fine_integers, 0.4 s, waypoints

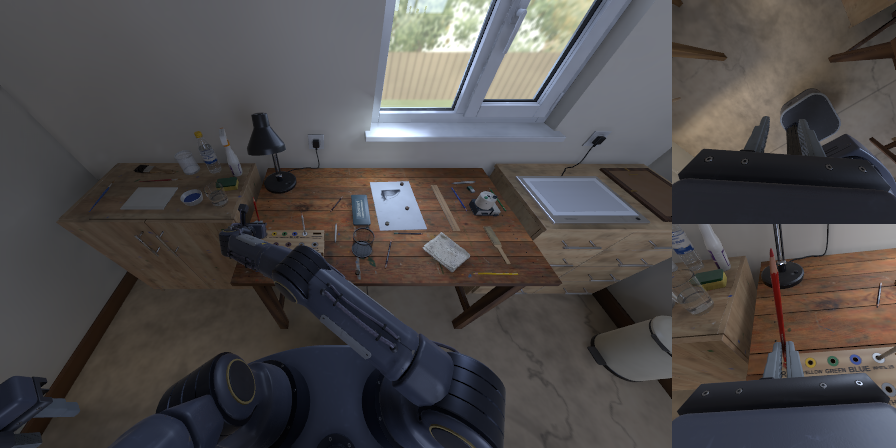R 606 301 116, 81 0 -59, 0 -100 0, 6. L 33 473 283, 0 0 -100, 76 -65 0, 40. Base. Head 0 50. Camera 48 3 780, 64 0 -77, 0 -100 0
60596,30145,11598,-27974,-73,-14255,585,3251,47299,28251,28500,13195,-4,4037,0,0,0,-2,8715

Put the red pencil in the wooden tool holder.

61444,29777,10552,-27973,-73,-14255,0,3248,47295,28252,28501,13196,3,4037,11,-3,0,-9,8716
